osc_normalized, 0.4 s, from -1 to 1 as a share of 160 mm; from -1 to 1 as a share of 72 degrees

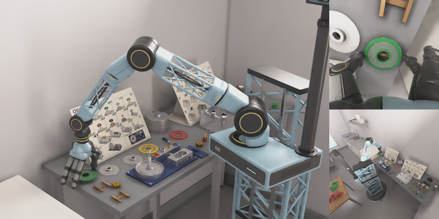R 577 -531 24, 0 1 -100, 91 42 0, 97, tips 0 -64 176, 30 110 169, 0 57 178, -30 113 166. Base. Camera 1288 1243 1209, -50 -76 -41, -84 54 1

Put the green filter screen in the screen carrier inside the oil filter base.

[-0.095, 0.046, 0.190, 0.000, 0.000, -0.003, -0.08, 0.000, 0.000, 0.000, 0.000, -0.022, 0.016, 0.000, 0.000, 0.000, 0.000, -0.059, 0.033, 0.000, 0.000, 0.000]
